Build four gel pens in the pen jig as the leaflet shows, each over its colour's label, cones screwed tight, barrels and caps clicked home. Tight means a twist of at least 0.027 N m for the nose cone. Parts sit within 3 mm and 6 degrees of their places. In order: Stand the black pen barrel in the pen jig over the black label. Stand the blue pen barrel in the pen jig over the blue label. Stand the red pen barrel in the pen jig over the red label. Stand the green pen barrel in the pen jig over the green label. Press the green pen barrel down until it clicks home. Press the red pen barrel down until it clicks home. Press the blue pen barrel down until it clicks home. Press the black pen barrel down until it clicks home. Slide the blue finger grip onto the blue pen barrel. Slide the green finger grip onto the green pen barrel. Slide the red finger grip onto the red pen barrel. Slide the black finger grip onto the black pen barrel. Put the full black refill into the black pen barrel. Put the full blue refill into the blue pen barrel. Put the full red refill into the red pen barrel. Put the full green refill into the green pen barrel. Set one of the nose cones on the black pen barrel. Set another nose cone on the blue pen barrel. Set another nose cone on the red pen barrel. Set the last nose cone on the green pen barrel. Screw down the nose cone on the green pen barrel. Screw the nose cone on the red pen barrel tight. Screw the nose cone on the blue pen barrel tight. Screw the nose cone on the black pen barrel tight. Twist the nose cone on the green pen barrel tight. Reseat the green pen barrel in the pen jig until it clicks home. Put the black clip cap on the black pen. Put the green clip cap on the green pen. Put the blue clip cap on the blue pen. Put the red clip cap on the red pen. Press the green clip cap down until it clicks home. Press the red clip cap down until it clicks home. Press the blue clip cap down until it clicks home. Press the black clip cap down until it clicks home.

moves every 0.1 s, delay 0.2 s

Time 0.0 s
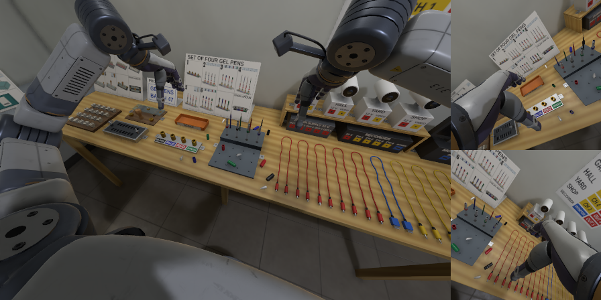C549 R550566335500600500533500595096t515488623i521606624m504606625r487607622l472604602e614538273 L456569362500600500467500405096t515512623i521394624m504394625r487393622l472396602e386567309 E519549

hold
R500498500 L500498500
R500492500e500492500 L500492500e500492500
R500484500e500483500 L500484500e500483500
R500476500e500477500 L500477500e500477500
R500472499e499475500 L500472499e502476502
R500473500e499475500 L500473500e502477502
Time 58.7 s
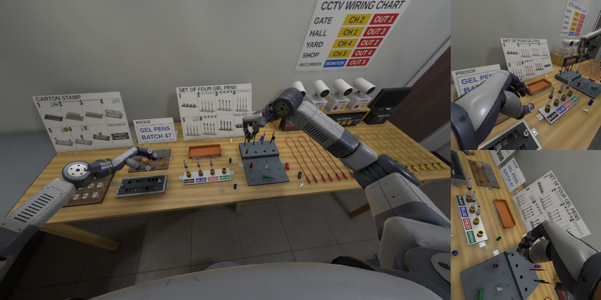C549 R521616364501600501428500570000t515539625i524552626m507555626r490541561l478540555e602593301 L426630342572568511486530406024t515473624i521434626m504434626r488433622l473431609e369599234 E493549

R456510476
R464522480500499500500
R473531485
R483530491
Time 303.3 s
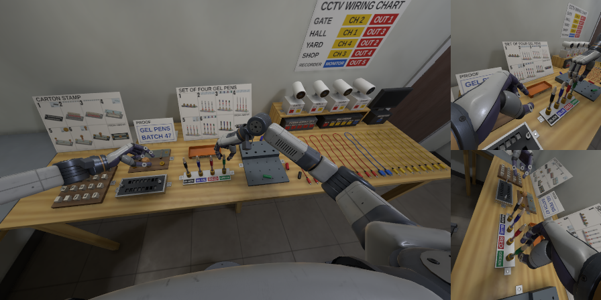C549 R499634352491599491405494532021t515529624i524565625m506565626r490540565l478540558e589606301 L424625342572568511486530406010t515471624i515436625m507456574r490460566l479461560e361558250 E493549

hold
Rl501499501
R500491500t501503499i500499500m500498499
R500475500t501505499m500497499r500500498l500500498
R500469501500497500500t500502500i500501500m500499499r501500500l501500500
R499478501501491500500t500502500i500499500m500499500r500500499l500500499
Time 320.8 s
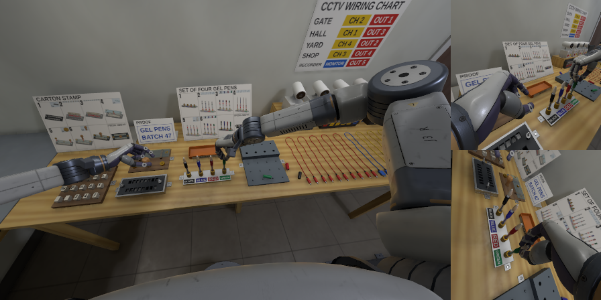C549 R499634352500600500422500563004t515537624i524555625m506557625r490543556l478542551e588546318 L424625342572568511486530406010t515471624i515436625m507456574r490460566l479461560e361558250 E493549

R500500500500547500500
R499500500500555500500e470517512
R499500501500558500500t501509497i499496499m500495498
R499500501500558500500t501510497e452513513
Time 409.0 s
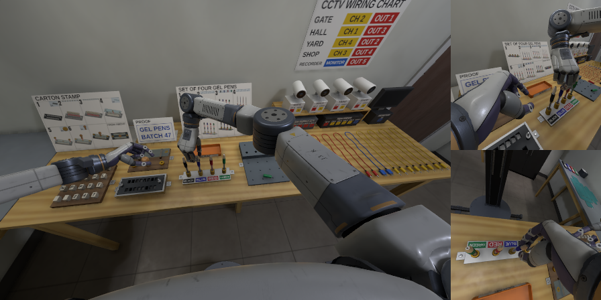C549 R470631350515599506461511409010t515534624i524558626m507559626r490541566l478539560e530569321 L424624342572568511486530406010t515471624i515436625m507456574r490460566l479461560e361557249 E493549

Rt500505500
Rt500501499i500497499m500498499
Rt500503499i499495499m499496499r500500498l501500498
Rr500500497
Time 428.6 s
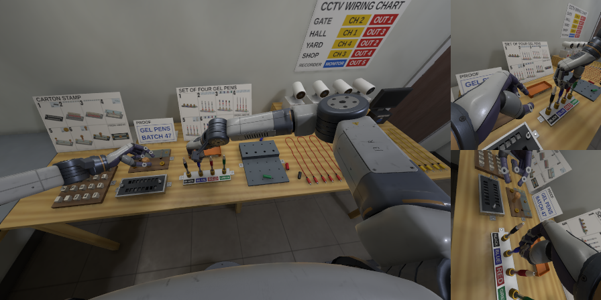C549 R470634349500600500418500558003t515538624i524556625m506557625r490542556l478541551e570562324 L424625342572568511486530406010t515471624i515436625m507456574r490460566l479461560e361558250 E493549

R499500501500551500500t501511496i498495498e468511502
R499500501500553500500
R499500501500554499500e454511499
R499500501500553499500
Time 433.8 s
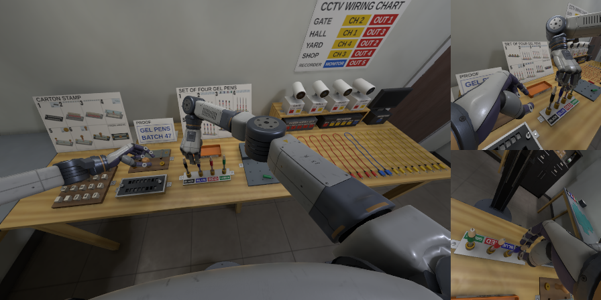C549 R470634350500600500485500401009t515535624i524559625m507559626r490540566l479539559e525573319 L424625342572568511486530406010t515471624i515436625m507456574r490460566l479461560e361558250 E493549

Rt500505500i500496500m500500499
Rt500502499i499499500m500498499
Rt500506498i499498499m499495498r500500499l500500499
Rt501509496i499497498m499493497r500500497l500500497
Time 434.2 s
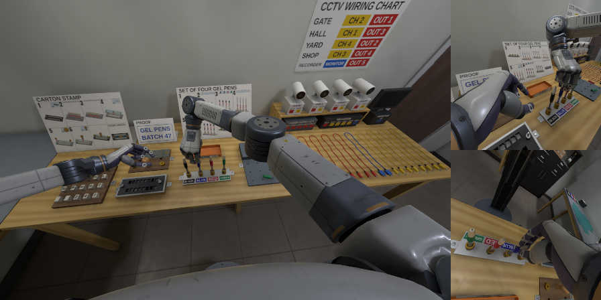C549 R470634350500600500485500401005t515537625i524557626m507558626r490540566l479539559e525573319 L424625342572568511486530406010t515471624i515436625m507456574r490460566l479461560e361558250 E493549

R501501501500515500500t501508497m500495497l501500497
R501501501500535500500i499496499m500494498r500500497e550504515
R502500501500549500500t500508498i499495499r500500497l501501498
R502500500500552500500t500509497l500500498
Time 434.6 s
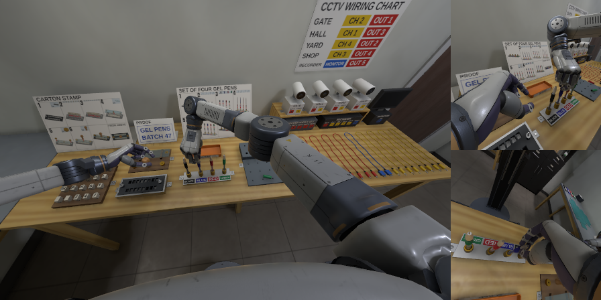C549 R470635350500600500464501407003t516538624i524558625m506556625r490540562l479539556e534574321 L424625342572568511487530406010t515471624i515436625m507456574r490460566l479461560e361558250 E493549

R501500500500554501500t500510497i499494498m500493497r500500497l500500498e567503504
R501501500500554501500t501510497l500500498
R501500500500550501500r500501497l500501498e547490500
R501500500500544501500i498494498l500501498e535480500
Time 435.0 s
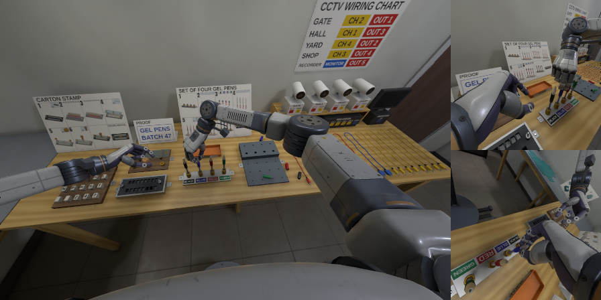C549 R470635350501600500411501455003t515539624i524557625m507556626r490540559l479539554e559575324 L424625342572568511486530406010t515471624i515436625m507456574r490460566l479461560e361558250 E493549

R500500500500540501500t501511496
R500500500500537501500r500501499l500501499
R500500499500535501500e510483500
R500500499500533501500
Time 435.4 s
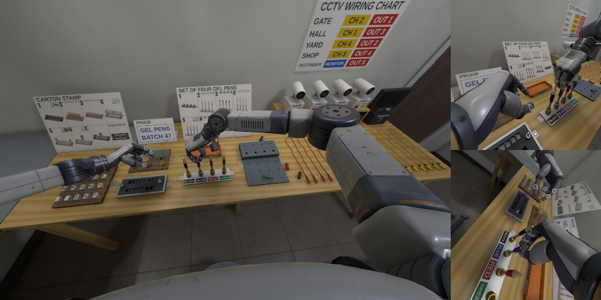C549 R470634349501600500401501512003t515538624i524557625m507556626r490541557l478541552e569566324 L424625342572568511486530406010t515471624i515436625m507456574r490460566l479461560e361558250 E493549

R500501500500535500500r499501499l500501499
R500501500500537500500
R500500500500539500500
R499500500500544500500
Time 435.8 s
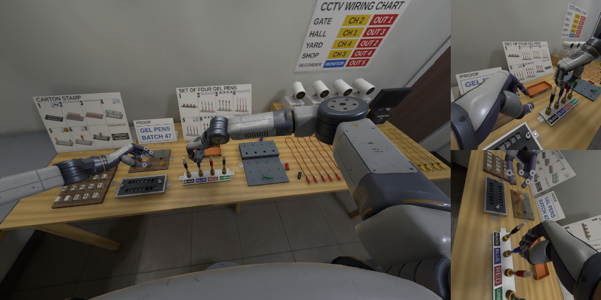C549 R470635349500600500414500551003t515538624i524557625m507556626r490542556l478542551e570563324 L424625342572568511486530406010t515471624i515436625m507456574r490460566l479461560e361558250 E493549

R499500501500549500500
R499500501500553500500e463514501
R499500501500553500500
R499500501500554499500e452511498
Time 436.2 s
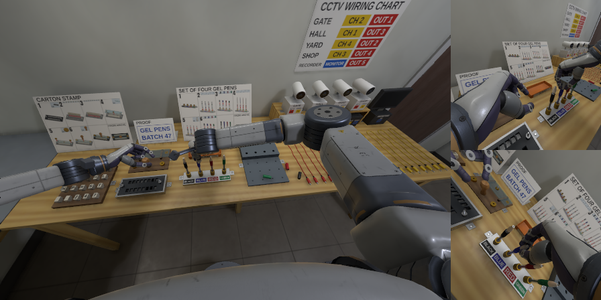C549 R470635349499600500461500592003t515538624i524557625m507555626r490542556l478542551e564569324 L424625342572568511486530406010t515471624i515436625m507456574r490460566l479461560e361558250 E493549

R499500501500553499500
R499500501500553499500
R499500500500550499500e455513489
R500500500499533499500
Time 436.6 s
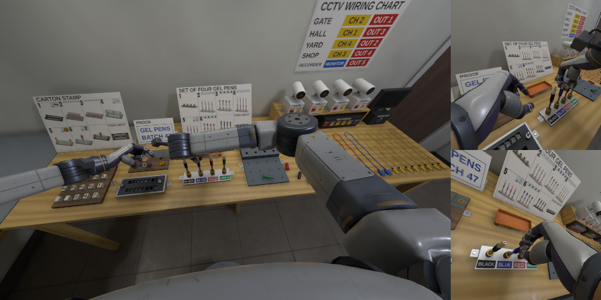C549 R470634349499600500542500591003t514537624i523556625m507555626r490542556l478542551e542576323 L424625342572568511486530406010t515471624i515436625m507456574r490460566l479461560e361558250 E493549

hold
Rt503512496i499496498m499494497r500501500
R500500500500500500500
Rt503511497i499497499m499495497
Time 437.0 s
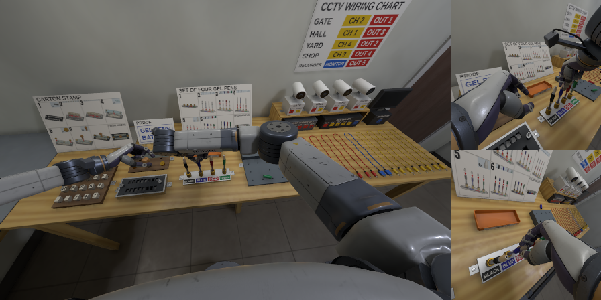C549 R470635349500600500566500575003t514537624i523556625m507555626r490543556l478542551e535578320 L424625342572568511486530406010t515471624i515436625m507456574r490460566l479461560e361558250 E493549

Rt503512497i499496499
Rt501506498i500498499m500498499
Rt499500500i500499500m500500501
Rt499497500i500502500m500502500
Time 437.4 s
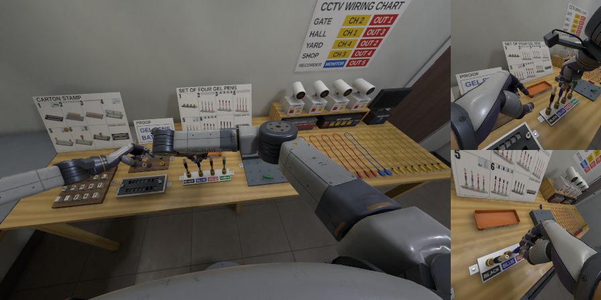C549 R470635349500600500567500575003t515537625i524556625m506555625r490543556l478542551e535578320 L424625342572568511486530406010t515471624i515436625m507456574r490460566l479461560e361558250 E493549

Rt500496500i500504500m500504500
Rt500495500i500507500m500508500r500499502l500499501
Rt501496499i500504500r500500504l501498505
Rr500499504l500499504
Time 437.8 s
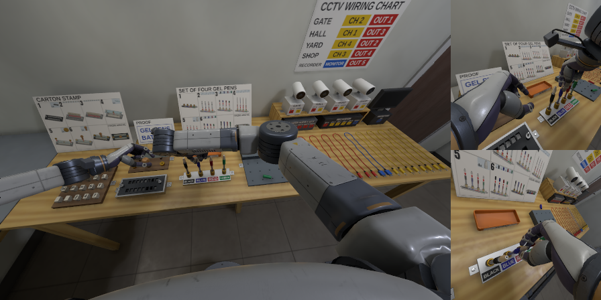C549 R470634349500600500567500575013t514533625i524561625m506560626r490543556l478542551e535578320 L424625342572568511486530406010t515471624i515436625m507456574r490460566l479461560e361558250 E493549

Rt500499500m500501500r500497504l501498504
R500500500500489500500r500498504l501499504
R500500500500469500500t500501500r500499505l501499504
R501500500500454500500t500501500l500500502e540487510
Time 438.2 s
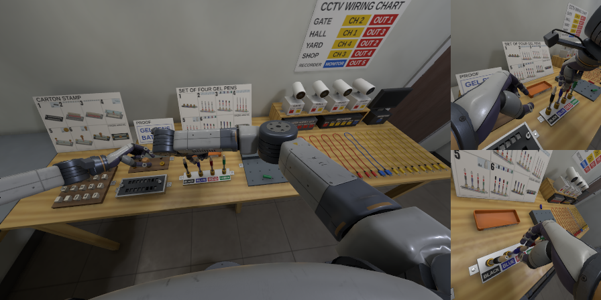C549 R470635349500600500566500575018t515530624i524562625m506563626r490540561l478539556e535578320 L424625342572568511486530406010t515471624i515436625m507456574r490460566l479461560e361558250 E493549

R502500500500448500500l500500502
R502500500500447500500e548483507
R501500500500447501500
R501499500500447501500e544485501
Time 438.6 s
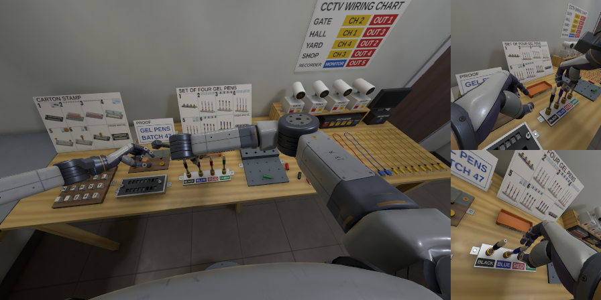C549 R470635349501600500509500600017t515531624i524562625m506563626r490540566l478539559e547574324 L424625342572568511486530406010t515471624i515436625m507456574r490460566l479461560e361558250 E493549

R501499500499446500500
R501499501500450501500
R500500501500456501500e519482499
R500500501499460501500
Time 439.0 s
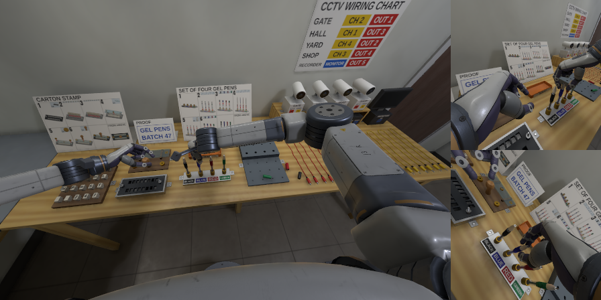C549 R470634349501600500439501580017t515531624i524562625m506563626r490540566l478539560e565568324 L424625342572568511486530406010t515471624i515436625m507456574r490460566l479461560e361558250 E493549

R500499502499464501500
R500499502500466501500
R500499502500468501500
R499500501500467501500e495524499
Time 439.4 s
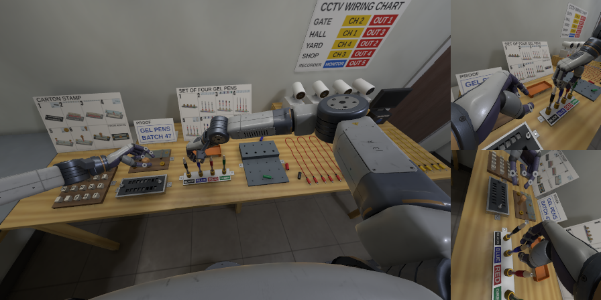C549 R471635349501600500405501531017t515531624i524562625m506563626r490540566l478539560e570562324 L424626342572568511486530406010t515471624i515436625m507456574r490460566l479461560e361558250 E493549

R499500501500463500500e491540496
R499500500500460500500
R500501500500455500500
R499500501500451500500
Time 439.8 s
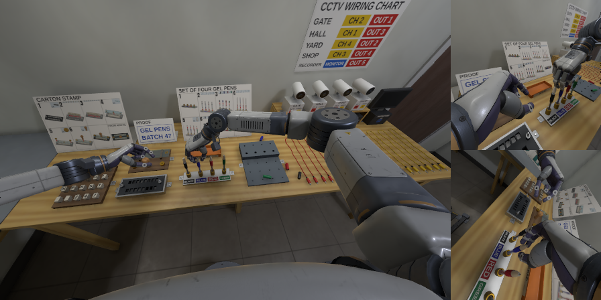C549 R470634349500600500401500488017t515531624i524562625m506563626r490540566l478539560e568570323 L424625342572568511486530406010t515471624i515436625m507456574r490460566l479461560e361558250 E493549

R499500501500447500500
R499500501500447500500
R499501500500446499500
R499500500501449499500
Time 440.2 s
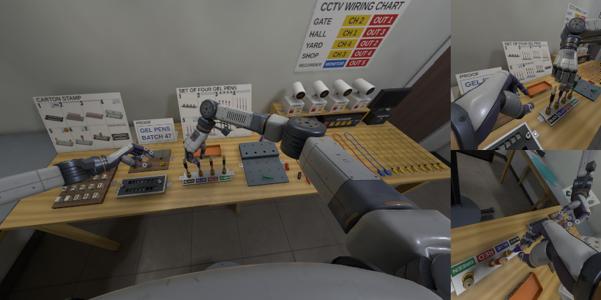C549 R470635350499600500438499421017t515531624i524562625m506563626r490540566l478539560e546577323 L424625342572568511486530406010t515471624i515436625m507456574r490460566l479461560e361558250 E493549

R499499499501464499500
R500498500501483499500
hold
hold
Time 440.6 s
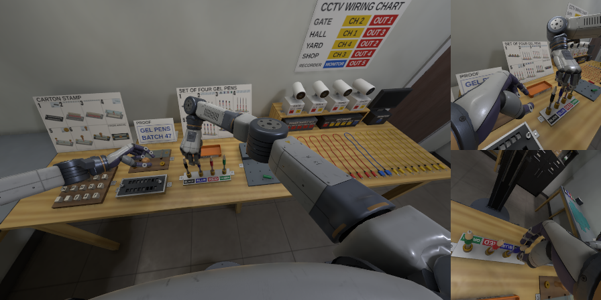C549 R470635349499600499484499401017t515531624i524562625m506563626r490540566l478539560e525574318 L424626342572568511486530406010t515471624i515436625m507456574r490460566l479461560e361558250 E493549

hold
hold
hold
R499501500
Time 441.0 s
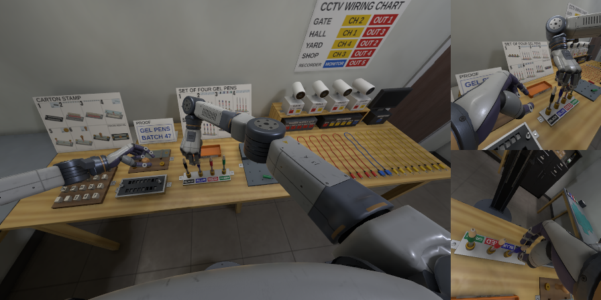C549 R470635349500600500485500401017t515531624i524562625m506563626r490540566l478539560e524574318 L424625342572568511486530406010t515471624i515436625m507456574r490460566l479461560e361558250 E493549

hold
hold
hold
Rt500505500i500496500m501494499
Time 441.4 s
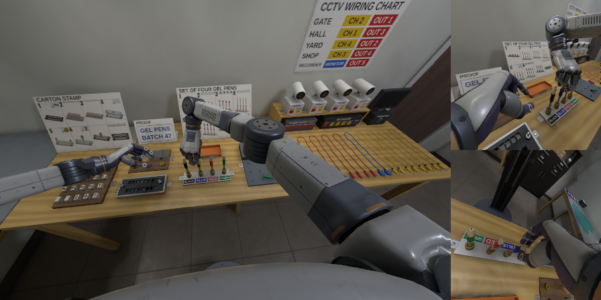C549 R469635349500600500485500401017t515531624i524562625m506563626r490540566l478539560e524574318 L424625342572568511486530406010t515471624i515436625m507456574r490460566l479461560e361558250 E493549

hold
Rt500505500i500496500m500494500
Rt500504500i500495500m500495500
Rt500504500i500495500m500499500
R500500501t500501499i500499499m500499499
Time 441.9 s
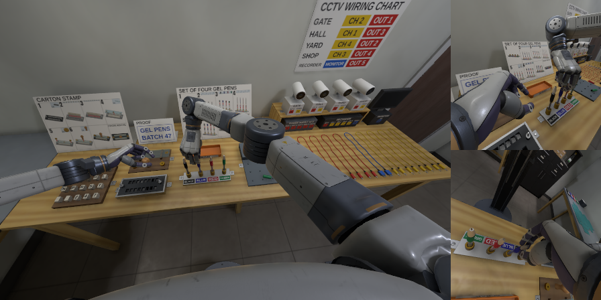C549 R469635349500600500485500401007t515536624i524558625m506557626r490540566l478539560e524574318 L424625342572568511486530406010t515471624i515436625m507456574r490460566l479461560e361558250 E493549

Rt501506498i499498499m499497499r500500499l501500499
Rt501508497i499497498m499495498r500500497l501500497
R500500500500508500500t501507498
R500500500500527500500i499495498r500500497l501500497e542504513
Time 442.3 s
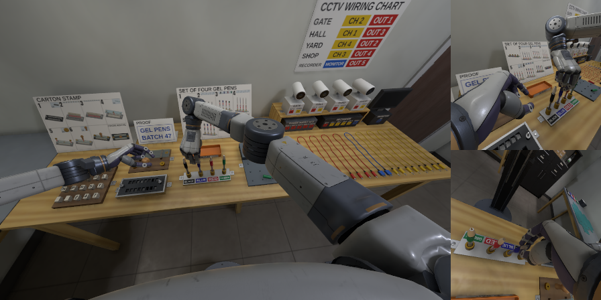C549 R470635350500600500485500401004t515538624i524558625m506556625r490540565l479539559e524574318 L424625342572568511486530406010t515471624i515436625m507456574r490460566l479461560e361558250 E493549

R501500500500544500500r500500497l501500497
R502500500500552500500t500507498
R501500500500553501500t501508497i498494498r500500497l500500498e568506506
R500499500500553501500t501509497i498493498m500497499l500500498
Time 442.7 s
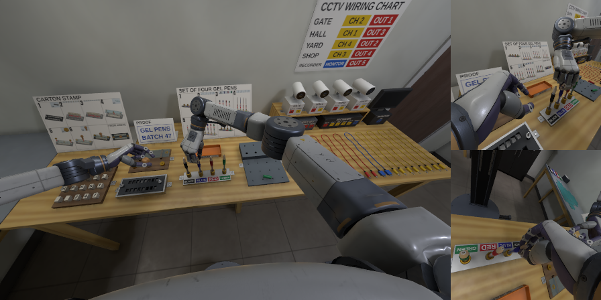C549 R470635350501600500446501416003t515538624i524558625m506554625r490540561l479539555e538575322 L424625342572568511486530406010t515471624i515436625m507456574r490460566l479461560e361558250 E493549

R500499499500551501500t502509497r500501497l500501498
R500499499500547502500e541490499
R500499499500543502500l500501499
R500499499500540501500r500501499l500501499
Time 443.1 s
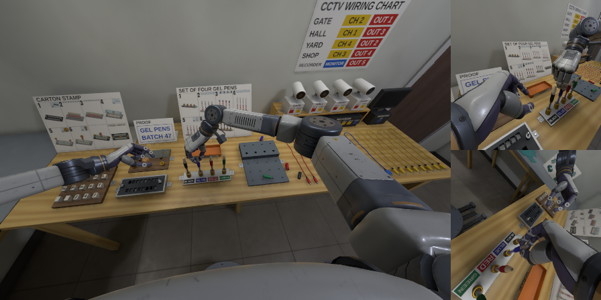C549 R470635349501600500402501481002t514539624i524558625m506554625r490541558l479540552e566575323 L424625342572568511486530406010t515471624i515436625m507456574r490460566l479461560e361558250 E493549

R499500500500538501500e512487500
R499500500500537500500
R499500499499538500500r499501499l500501499
R499500500500540500500
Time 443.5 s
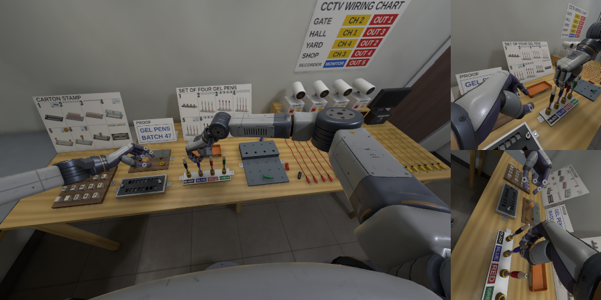C549 R470635349500600500406500534002t514539624i524557625m506554625r490541557l478541552e571569323 L424625342572568511486530406010t515471624i515436625m507456574r490460566l479461560e361558250 E493549

R499500500500542500500
R499500500500546500500
R498500501500551500500
R498500501500554499500e459513501
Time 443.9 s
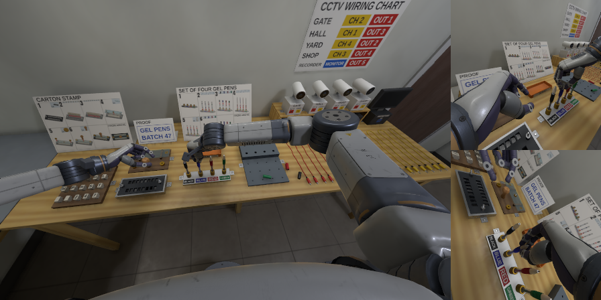C549 R470635349500600499440500580002t514539624i524557625m506554625r490542556l478542551e567573323 L424625342572568511486530406010t515471624i515436625m507456574r490460566l479461560e361558250 E493549

R498499501500554499500
R499499501500554499500
R499500501500554499500e450513493
R499500500500554499500
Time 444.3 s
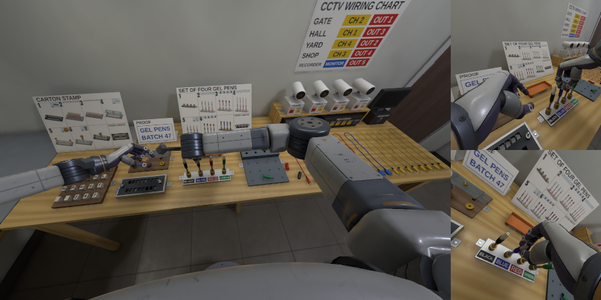C549 R470634349499600499501501600002t514538624i524556625m506554625r490542556l478542551e556577323 L424625342572568511486530406010t515471624i515436625m507456574r490460566l479461560e361558250 E493549

R499500500500547498500e455499492
R499500500499529498500
hold
hold
